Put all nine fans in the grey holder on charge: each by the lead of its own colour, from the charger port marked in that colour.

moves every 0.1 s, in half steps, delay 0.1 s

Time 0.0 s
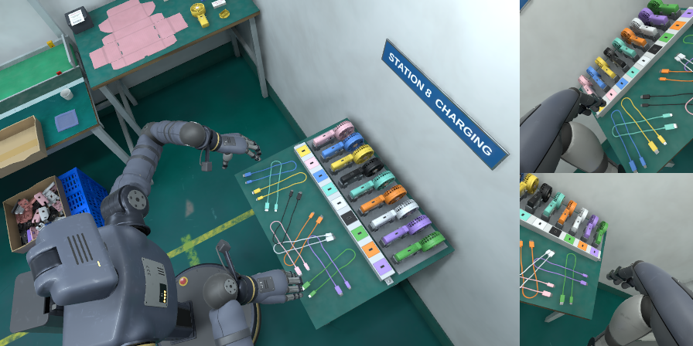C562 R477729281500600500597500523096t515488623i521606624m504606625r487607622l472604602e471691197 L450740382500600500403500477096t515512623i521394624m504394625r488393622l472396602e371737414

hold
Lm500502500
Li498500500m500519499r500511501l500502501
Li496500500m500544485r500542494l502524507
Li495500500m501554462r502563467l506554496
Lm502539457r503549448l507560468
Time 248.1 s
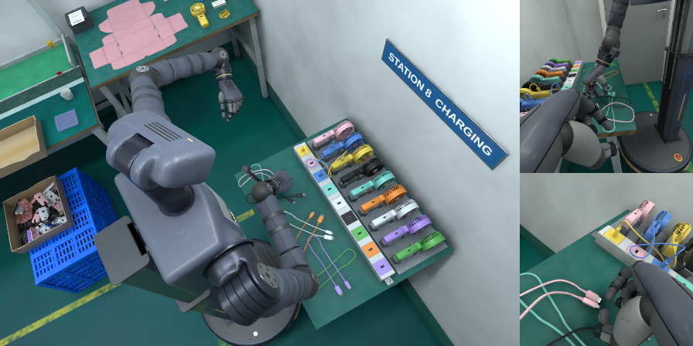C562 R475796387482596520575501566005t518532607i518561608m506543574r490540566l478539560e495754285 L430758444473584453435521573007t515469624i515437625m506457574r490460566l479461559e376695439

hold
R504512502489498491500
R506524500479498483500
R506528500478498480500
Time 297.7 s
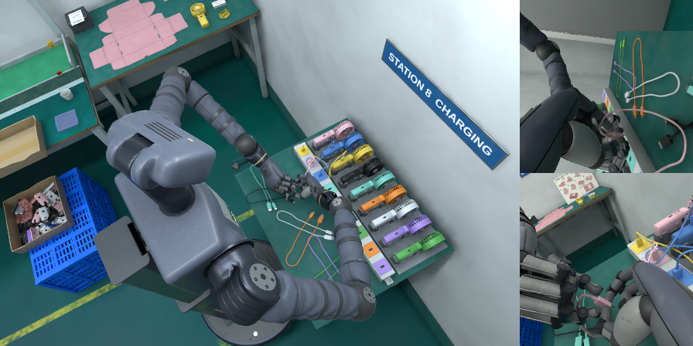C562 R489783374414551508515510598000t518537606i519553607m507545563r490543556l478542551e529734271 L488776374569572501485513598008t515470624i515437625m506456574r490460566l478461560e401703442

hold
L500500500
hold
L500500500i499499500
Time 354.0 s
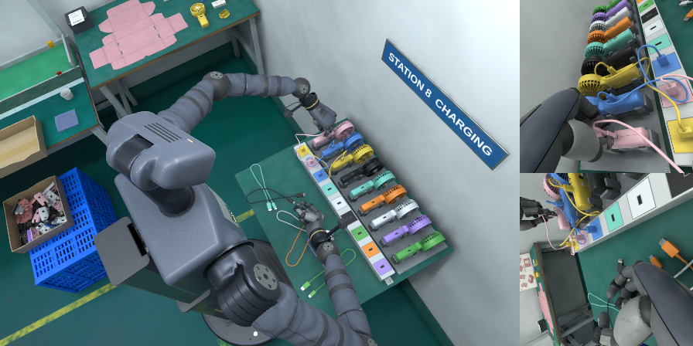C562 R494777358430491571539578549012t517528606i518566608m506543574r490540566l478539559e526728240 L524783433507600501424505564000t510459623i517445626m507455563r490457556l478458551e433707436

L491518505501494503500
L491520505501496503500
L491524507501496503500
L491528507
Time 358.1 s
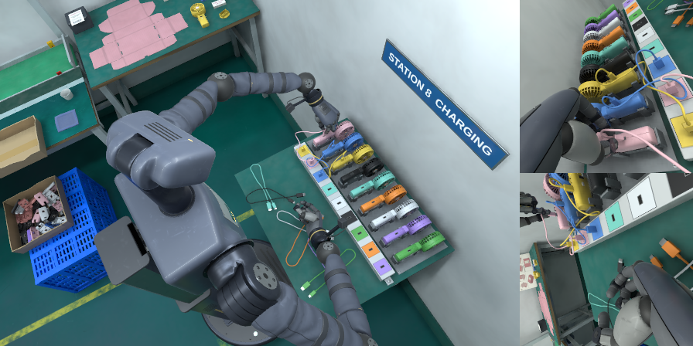C562 R494777358430491571539578549012t517528606i518566608m506543574r490540566l478539559e526728240 L526780433507600501433504574000t514466625i517449625m506456572r490460563l479461558e437706435

L497500497t503481494i503517493m500500497r500500497
L495500496m500500497r500500497l500500498
L494502498t503481493m500500497r500499497l500500498
L496504498t502485495i502513495m500500497l500500498
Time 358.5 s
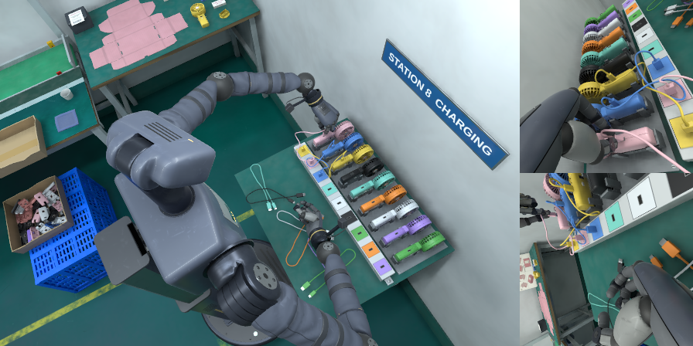C562 R494777358430491571539578549012t517528606i518566608m506543574r490540566l478539559e526728240 L525780433507600501433504574000t514465625i517449625m506456568r490460560l479460554e436706435

Lt502487496i502511496m500500497r500499498l500499498e504494502
L498506499t503486496i503513495r500499499
L498508499t503484495i503514494
Lt503483495i502516494m500499500
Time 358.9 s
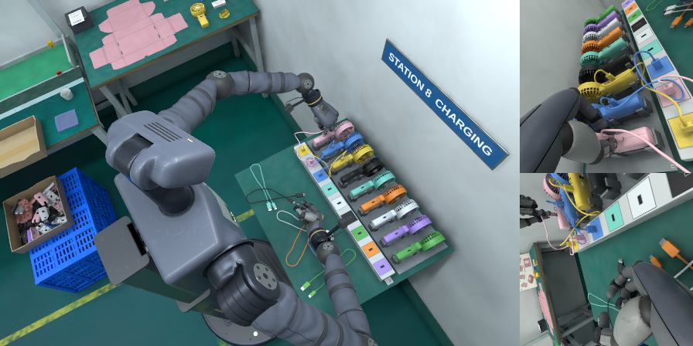C562 R494777358430491571539578549012t517528606i518566608m506543574r490540566l478539559e526728240 L525780433507600501433504574000t513465625i519449626m506456565r490458558l478459552e436705436

Lt503482494i500516493m500499499r500499499
Lt504481493i501518492
hold
Lt506479492i504520491m500500499l500499499
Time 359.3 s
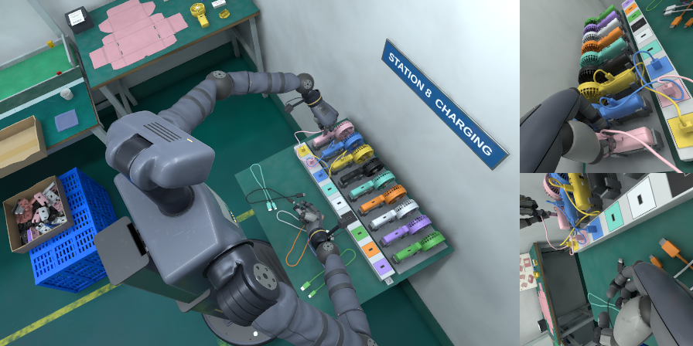C562 R494777358430491571539578549012t517528606i518566608m506543574r490540566l478539559e526728240 L524780433507600501433504574000t511464624i517449625m506455564r490457557l478459552e436705436

L500506500500490500500t506478492i504521491
L501506498500482500500t506477491i504522490
L498510499500480500500t506476491i504523489
L497512501500482500500t506473490i504524488
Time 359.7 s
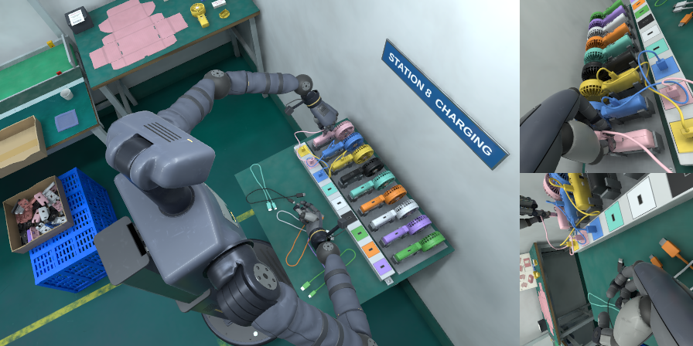C562 R494777358430491571539578549012t517528606i518566608m506543574r490540566l478539559e526728240 L525780432507600502427504568000t511464624i517451625m506455563r490457557l478458551e434705436

L497516501499486502500
L497518501499488502500
L495520502500492500500
L493524501500496500500
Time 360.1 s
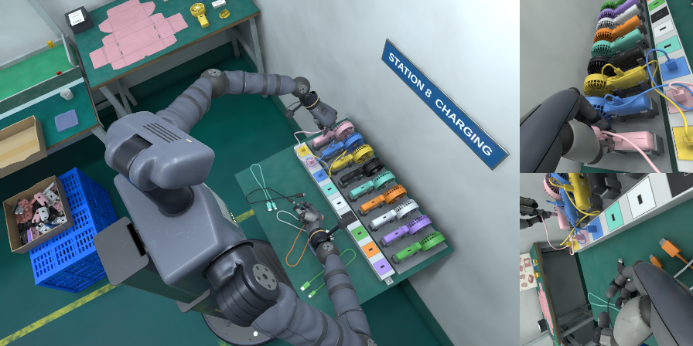C562 R494777358430491571539578549012t517528606i518566608m506543574r490540566l478539559e526728240 L525780433507600502420504560000t509464624i518451625m506455563r490457557l478458551e432704438

L493526501499498502500
L493528501
hold
hold
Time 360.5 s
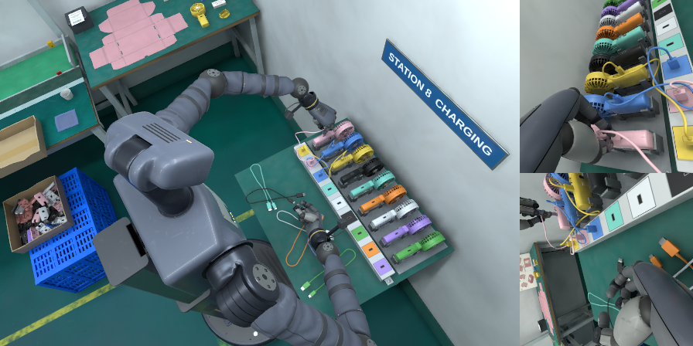C562 R494777357430491571539578549012t517528606i518566608m506543574r490540566l478539559e526728240 L524781433508600503419505558000t507463624i518451625m506455563r490457557l478458551e431705438

hold
L496518498500510504500t510476492i503521490
L498510499500516504500t509488496i501507496m500501505r500502502l500501501
L500506500499520502500t508503500i498490500m500502508r500502506l501501504
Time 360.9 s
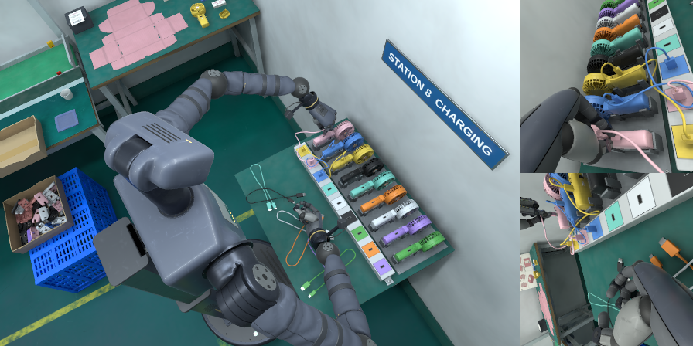C562 R494777357430491571539578549012t517528606i518566608m506543574r490540566l478539559e526728240 L524781433507600502421504561000t507463624i518451625m506455563r490457557l478458551e432705437

L501502498500518500500t508508500i498485500m500500506r500501505l501502505
L501500498500512500500t507509501i497485500m500500506r500500503
L501494498m500500502r500500502
L500486500t500502500i499498500m500500502r500500502l500500502
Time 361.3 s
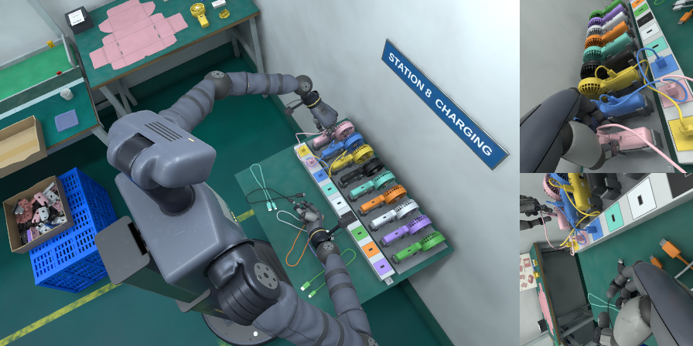C562 R494777358430491571539578549012t517528606i518566608m506543574r490540566l478539559e526728240 L524781433506600501428504569010t515471624i515435625m506456572r490459562l479460556e434706436

L501478503t499499500m500500502r500500502
L500472504502508501500r500500502l500500502
L500470504502520501500
L500470504502526501500r500501501
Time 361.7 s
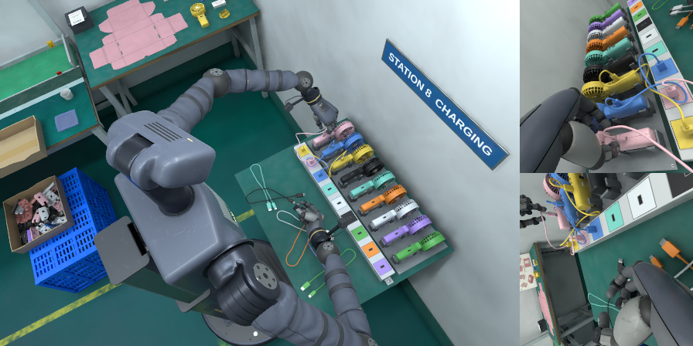C562 R494777358430491571539578549012t517528606i518566608m506543574r490540566l478539559e526728240 L524776433506600502431503573011t515471624i515435625m506457574r490459565l479460558e434704437

L501472503504530502500l500501501e524480495
L500472504504530502500
L498474504504526502500
L499484502502514501500
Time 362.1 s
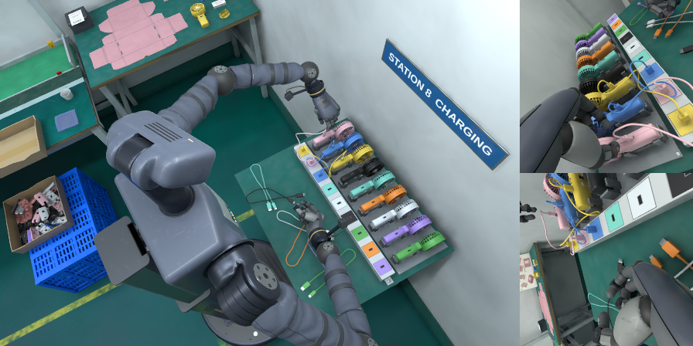C562 R494777358430491571539578549012t517528606i518566608m506543574r490540566l478539559e526728240 L524770434506600503449501586010t515471624i515435625m506457574r490460566l478461560e439701436

hold
hold
hold
Lt500504501i500494502m500500504
Lt500517502i500482502m499499520
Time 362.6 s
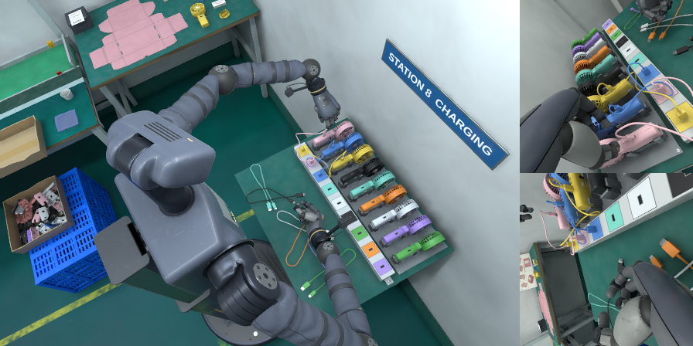C562 R494777358430491571539578549012t517528606i518566608m506543574r490540566l478539559e526728240 L524769435506600503452500588011t515471624i515434625m506457575r490460566l478461560e440700436

Lt500531501i505469501m498472543
Lt500534498i505470498m497451544
Lt500524496i506479496m501449525
Li505491497m502463506
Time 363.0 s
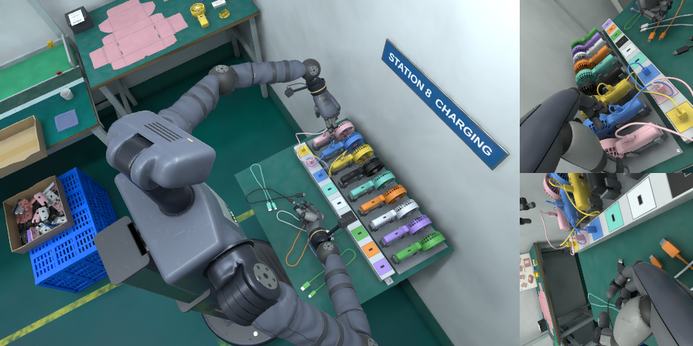C562 R494777358430491571539578549012t517528606i518566608m506543574r490540566l478539559e526728240 L524769434506600503452500588080t515505625i519400626m504421624r490460566l478461560e440700436

Lm502481500
hold
hold
Lt500496501i501499500m500501500
Lt500485502i501507500m500510500
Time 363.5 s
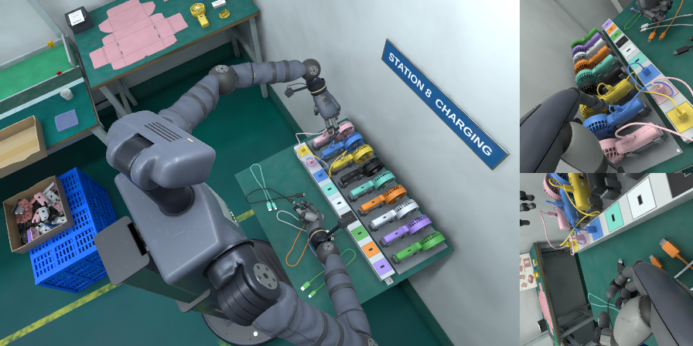C562 R494777358430491571539578549012t517528606i518566608m506543574r490540566l478539559e526728240 L524769434506600503452500588096t515512623i523399626m506394626r490460566l478461560e440700436

L500502500t500484501i500509500m500512500
Lt500488500i500509499m500511500
Lt500490500i500509500m500511500
Lt500487500i500510500m500512500
